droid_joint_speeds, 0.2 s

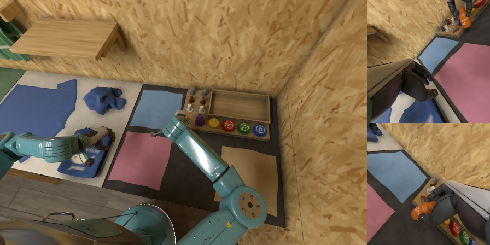R joints 76 49 -71 106 47 -73 54, 569 -218 115, 0 0 -100, 100 6 0, 29, tips 15 22 124, 21 66 126, 4 66 126. L joints 70 30 -71 130 35 -102 75, 436 71 128, 0 0 -100, -99 14 0, 23, tips 15 -28 124, 21 -66 125, 4 -66 126. Torso joints 269. Base. Camera 248 -334 781, 46 14 -88, 19 -98 -6

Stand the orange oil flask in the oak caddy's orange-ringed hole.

[0.14, -0.34, 0.01, -0.89, 0.25, 0.36, -0.65, 0.86, 0.000, 0.000, 0.000, 0.000, 0.000, 0.000, 0.000, 0.000, 0.000, -0.01, 0.00, -0.01, -0.01, -0.01, 0.01, 0.00, 0.76, 0.000, 0.000, 0.000, 0.000, 0.000, 0.000, 0.000, 0.000, 0.000, 0.005, 0.000, 0.000, 0.00]
